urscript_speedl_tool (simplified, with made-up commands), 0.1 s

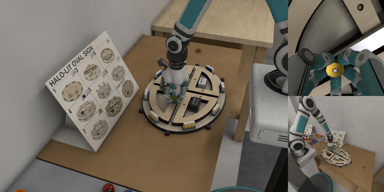R 119 731 960, 0 100 0, 94 0 -33, 22, tips 0 -19 146, 17 -6 146, 10 14 146, -12 16 146, -19 -7 146. Base. Camera 786, 0 60 80, 100 1 0

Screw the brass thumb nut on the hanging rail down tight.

speedl(in_tool([-0.007, -0.004, -0.001, 0.00, 0.01, -0.17]), a=5)
rq_move(220)
set_thumb([0.000, -0.021, 0.001])
set_index([0.011, -0.008, 0.000])
set_middle([0.001, 0.021, 0.001])
set_ring([-0.001, 0.021, 0.000])
set_little([-0.021, 0.000, 0.003])
set_base([0.000, 0.000, 0.00])
